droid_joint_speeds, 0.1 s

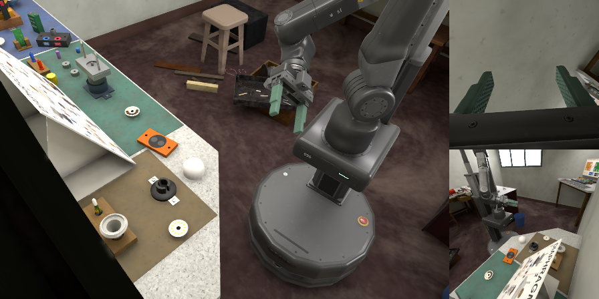R joints 52 7 118 83 72 17, 390 -92 203, 86 43 -27, -50 59 -64, 76. Torso joints 352. Camera 936 111 705, -56 -37 -74, -61 79 7

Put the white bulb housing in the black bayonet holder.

[-0.29, 0.26, -0.42, -0.29, -0.17, -0.31, 0.31, 0.000]
